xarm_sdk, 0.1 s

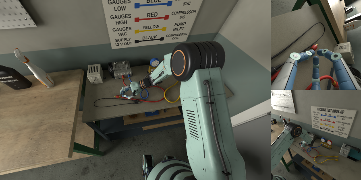R 445 324 49, -10 82 -56, 83 38 42, 10, tips 0 -12 147, 11 6 147, -13 7 147. Base. Camera 45 214 667, 58 3 -82, 6 -100 0
arm.set_servo_cartesian([445.1, 324.4, 49.4, 143.3, -45.9, 142.9])
arm.set_gripper_position(61)
arm.move_thumb(0.0, -12.1, 146.7)
arm.move_index(11.1, 6.2, 146.6)
arm.move_middle(-12.7, 7.2, 146.7)
base.move(0.0, 0.0, 0.0)

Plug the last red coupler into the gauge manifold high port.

arm.set_servo_cartesian([445.3, 335.3, 41.3, 143.4, -45.2, 144.4])
arm.set_gripper_position(22)
arm.move_thumb(0.0, -7.1, 144.6)
arm.move_index(5.1, 3.2, 143.6)
arm.move_middle(-7.7, 4.2, 143.7)
base.move(-0.1, 0.0, 0.0)
